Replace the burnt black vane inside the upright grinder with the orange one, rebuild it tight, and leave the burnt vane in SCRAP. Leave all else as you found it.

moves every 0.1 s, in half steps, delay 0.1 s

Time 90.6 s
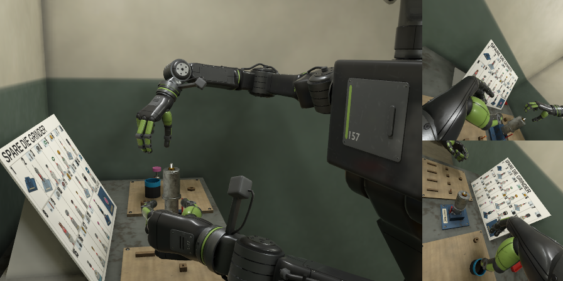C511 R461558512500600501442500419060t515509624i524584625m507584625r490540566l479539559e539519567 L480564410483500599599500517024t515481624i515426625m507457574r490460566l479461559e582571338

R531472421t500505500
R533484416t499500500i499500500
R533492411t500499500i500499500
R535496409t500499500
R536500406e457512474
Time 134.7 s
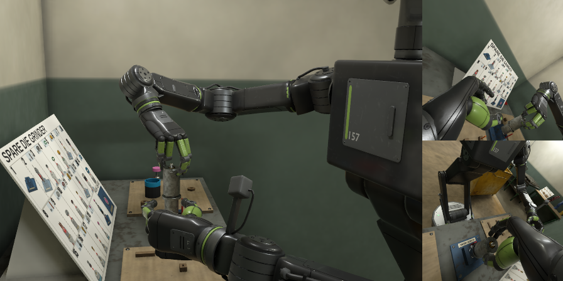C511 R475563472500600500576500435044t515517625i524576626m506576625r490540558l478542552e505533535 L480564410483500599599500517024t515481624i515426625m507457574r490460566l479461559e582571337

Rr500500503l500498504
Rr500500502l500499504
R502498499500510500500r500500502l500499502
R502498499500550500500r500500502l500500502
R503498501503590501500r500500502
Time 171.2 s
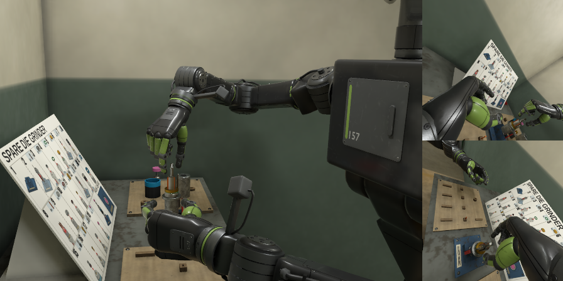C511 R475562472500600501443501418024t515520624i515574626m506543574r491540566l479539560e524531556 L480564410483500599599500517024t515481624i515426625m507457574r490460566l479461559e582571338

R502496499500516500500
hold
hold
R502508499
R504518499500502500500
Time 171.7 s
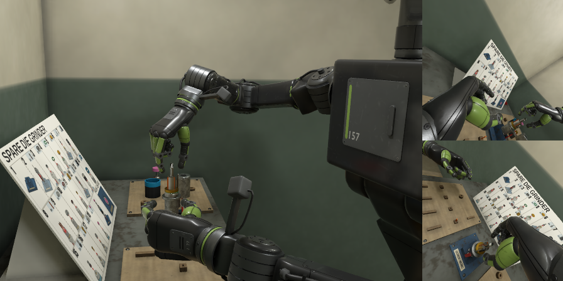C511 R475562472500600500427500432024t515520624i515574626m506543574r491540566l479539560e524531557 L480564410483500599599500517024t515481624i515426625m507457574r490460566l479461559e582571338

R504524500
R504524499
R502514499
hold
hold
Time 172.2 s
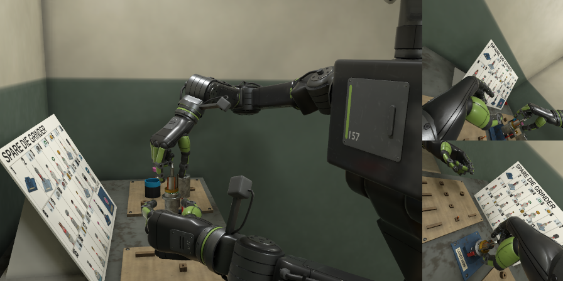C511 R475568472500600500427500432024t515520624i515574626m506543574r491540566l479539560e525532557 L480564410483500599599500517024t515481624i515426625m507457574r490460566l479461559e582571338

R504498499t500505500i500493500
hold
Rt500505500
Rt501503500i501495499m500500499
Rt501505499i501493498m500500497r499500498l500500498
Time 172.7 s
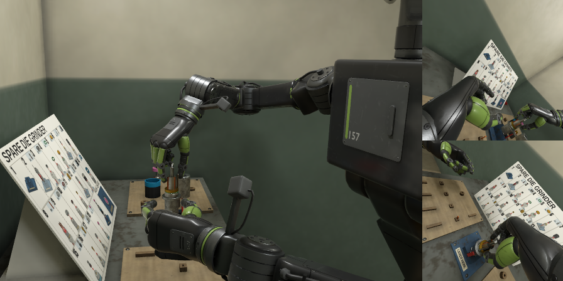C511 R475568472500600500426500432016t515524624i515568626m506543574r491540566l479539560e525532557 L480564410483500599599500517024t515481624i515426625m507457574r490460566l479461559e582571338

Rt501505499i501493499r500500497l501500497
Rt500504499i500496499m500500497r500500497
Rt500503500i500497500m500500497r500500497l501500497
Ri500497499m500500497r500500497
Rt500503499m500500497
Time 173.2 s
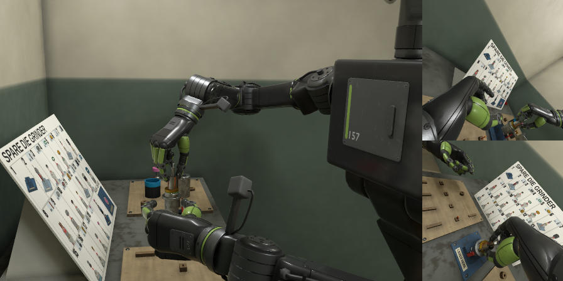C511 R475568472500600500426500432009t516529624i516562625m507543570r490540562l479539556e525532557 L480564410483500599599500517024t515481624i515426625m507457574r490460566l479461559e582571338

R502498499500496500500t500504499i500496499r500501498l500501499
R502496499500478500500m500501498l500501499
R502496499500458500500l500501499
R502496499500450500500r499501499
R502496499498450501500i501495499e495494498
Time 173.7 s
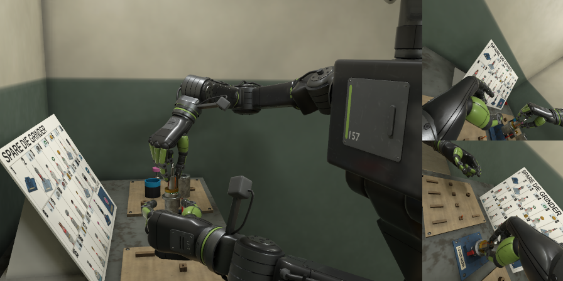C511 R475568472500600500439500421008t516530624i515562625m507544567r490541560l479540554e525532557 L480564410483500599599500517024t515481624i515426625m507457574r490460566l479461559e582571338

R504496499498450501500
R504496499500452500500
R504498499500470500500
R502498499i500497499
Rt500501500i500499500
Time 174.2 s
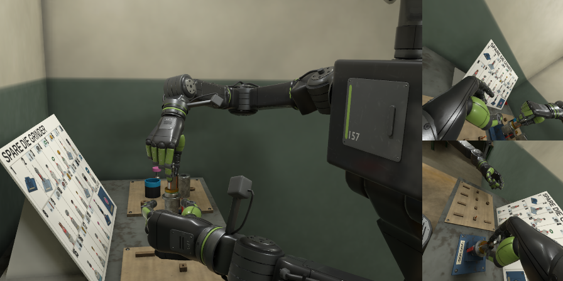C511 R475568472500600500476500403008t516529624i516562625m507544566r490541559l479541554e523532555 L480564410483500599599500517024t515481624i515426625m507457574r490460566l479461559e582571338

Rt500499500i500501500
Rt500497500i500503500
Rt500495500i500505500
Rt500491500i500511500m500499503r500500502l500500502
Rt500493500m500498504r500499505l500500503
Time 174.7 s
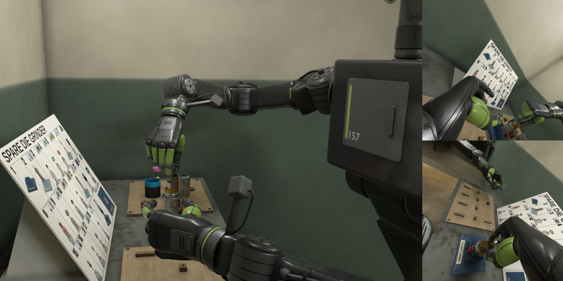C511 R475568472500600500476500403013t515526624i516565625m507544566r490541559l479541554e523532555 L480564410483500599599500517024t515481624i515426625m507457574r490460566l479461559e582571338

Rm500500506
Rm499501505r500499504
Rr500500502l500500502
Rm500500502r500500502
hold
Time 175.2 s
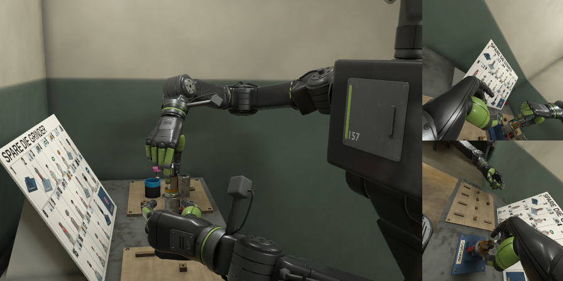C511 R475568472500600500476500403024t515519624i516574625m506544574r490540565l478540558e523532555 L480564410483500599599500517024t515481624i515426625m507457574r490460566l479461559e582571338

Ri499500500l500499501
hold
hold
Rl501499501
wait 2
R502488499
R502478499
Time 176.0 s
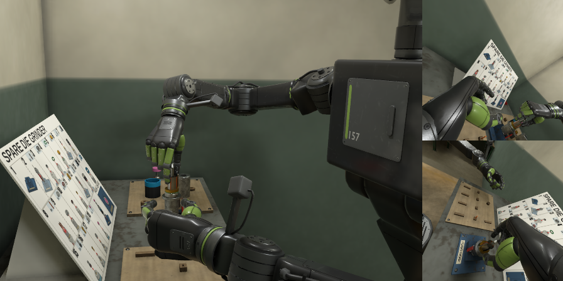C511 R475568472500600500476500403025t515519624i515575625m506543574r490540566l479539560e523532555 L480564410483500599599500517024t515481624i515426625m507457574r490460566l479461559e582571338

R504472499
R504472499
R504480499
R502492499
hold
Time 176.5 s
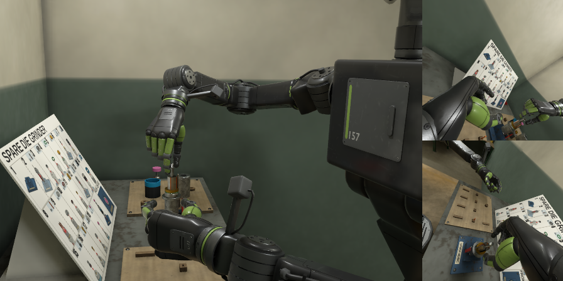C511 R475562472500600500476500403025t515519624i515575625m506543574r490540566l479539560e522531555 L480564410483500599599500517024t515481624i515426625m507457574r490460566l479461559e582571338

hold
R502498499500460500500
R502498499500422500500
R501498497500408500500
R503498497500408500500
R503496497500408500500
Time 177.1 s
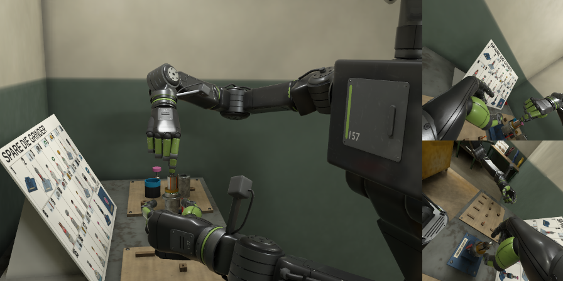C511 R475562473500600500523500403025t515519624i515575625m506543574r490540566l479539560e515535547 L480564410483500599599500517024t515481624i515426625m507457574r490460566l479461559e582571338

R504496499500406500500e449500426
R504498499500406500500e452472435
R504498499500414500500e460450447
R503496501502448499500
R503496501502482499500
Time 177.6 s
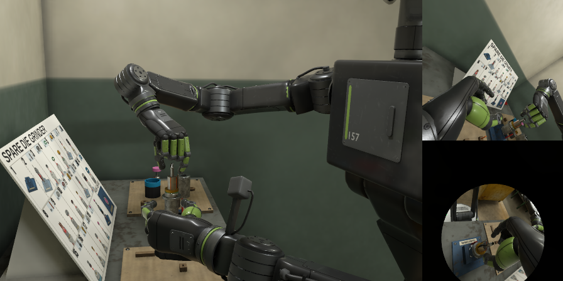C511 R475562472500600499589500455025t515519624i515575625m506543574r490540566l479539560e502531531 L480564410483500599599500517024t515481624i515426625m507457574r490460566l479461559e582571337

hold
hold
R501510497514500497500e491490482
R501524493523500493500e483482468
R501530493517500493500e488488477
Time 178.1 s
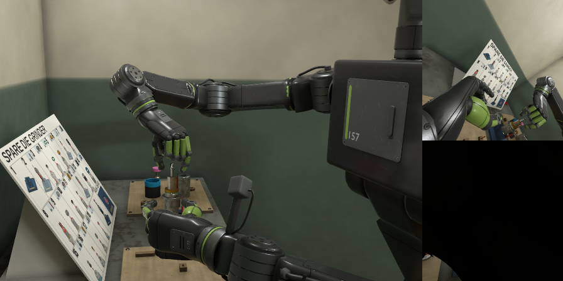C511 R475563473502600504593500462025t515519624i515575625m506543574r490540566l479539560e501529527 L480564410483500599599500517024t515481624i515426625m507457574r490460566l479461559e582571337

R501530497e498492494
R503518501
hold
hold
Rt500504500i500496500
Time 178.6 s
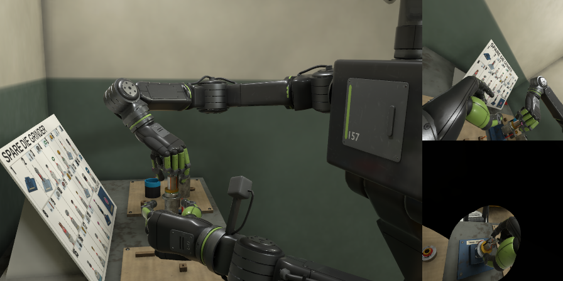C511 R475569472505599511593500462025t515519624i515575625m506543574r490540566l479539560e499527525 L480564410483500599599500517024t515481624i515426625m507457574r490460566l479461559e582571338

hold
Ri500496500
Rt500503500i500496500
Rt500501500m500500499r500500499l500500499
Rt500503500i501496500m500500497r500500497l500500498
Rt499500500i500499500m499500500r500501500l501500500
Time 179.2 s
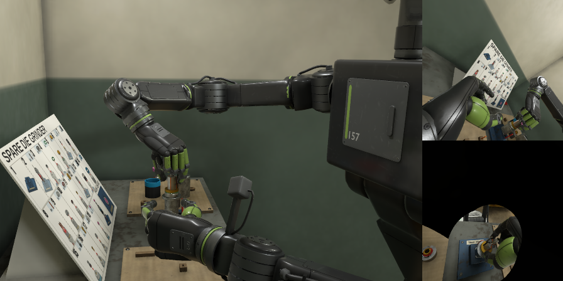C511 R475569472505599511593500462017t515524624i515569625m507543574r490540566l479539559e499527525 L480564410483500599599500517024t515481624i515426625m507457574r490460566l479461559e582571338

Rt500503500i500496500m500500499r500500499l500500499
Rt500501500i500499500m500500502r500500501l500500501
Rt500503499i500496499m500500499r500500499l500501499
Rt500503500i500496500m500500502r500500501l500500501
hold
Rt500502501i500502500
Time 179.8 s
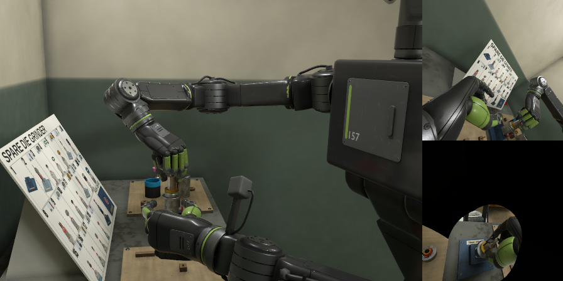C511 R475569472505599511593500462011t515528623i515564625m506543573r490540565l479539559e499527525 L480564410483500599599500517024t515481624i515426625m507457574r490460566l479461559e582571338

Rt500503501
Rt500504500
Rt500501500i500499500
Rt500502499i500496500m500500499l501500499
Rt500498499i500499500l501500500
